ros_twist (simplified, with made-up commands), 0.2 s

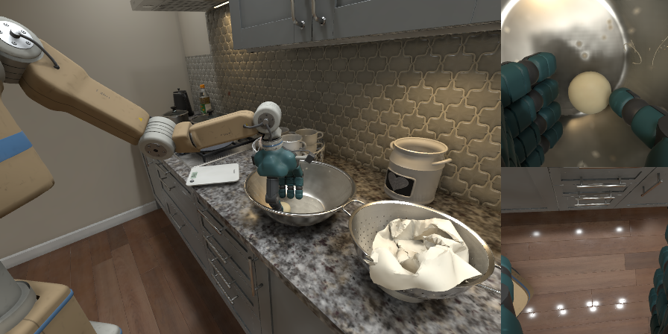R 647 -250 198, 39 23 -89, 65 -76 9, 156, tips 0 -96 181, 43 93 184, 14 93 184, -14 93 184, -43 93 184. L 598 410 56, 13 2 -99, -26 -96 -5, 54, tips 0 41 181, 43 -39 184, 14 -39 184, -14 -39 184, -43 -39 184. Camera 633 -219 479, -18 88 -44, 98 16 -8

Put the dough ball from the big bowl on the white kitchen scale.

right_twist: {linear: {x: 0.000, y: 0.000, z: 0.000}, angular: {x: 0.00, y: 0.00, z: 0.00}}
right_gripper: {position: 0.156}
right_thumb: {thumb_x: 0.000, thumb_y: 0.000, thumb_z: 0.000}
right_index: {index_x: 0.000, index_y: 0.000, index_z: 0.000}
right_middle: {middle_x: 0.000, middle_y: 0.000, middle_z: 0.000}
right_ring: {ring_x: 0.000, ring_y: 0.000, ring_z: 0.000}
right_little: {little_x: 0.000, little_y: 0.000, little_z: 0.000}
left_twist: {linear: {x: -0.003, y: 0.000, z: -0.041}, angular: {x: 0.00, y: 0.00, z: 0.00}}
left_gripper: {position: 0.065}
left_thumb: {thumb_x: 0.000, thumb_y: 0.006, thumb_z: 0.000}
left_index: {index_x: 0.000, index_y: -0.006, index_z: 0.000}
left_middle: {middle_x: 0.000, middle_y: -0.006, middle_z: 0.000}
left_ring: {ring_x: 0.000, ring_y: -0.006, ring_z: 0.000}
left_little: {little_x: 0.000, little_y: -0.006, little_z: 0.000}
